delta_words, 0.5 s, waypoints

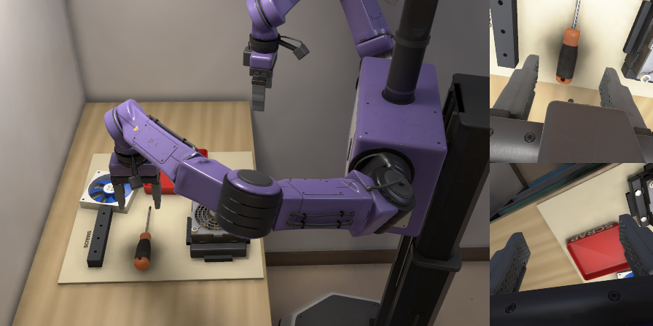R 56 681 1080, 0 100 0, -20 0 -98, 94. L -213 807 836, 0 100 0, 100 0 4, 66. Camera 948, 1 64 77, 100 -2 0

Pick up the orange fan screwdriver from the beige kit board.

R right 0 L right 1 down 116 near 1 tipaway 0 close 11
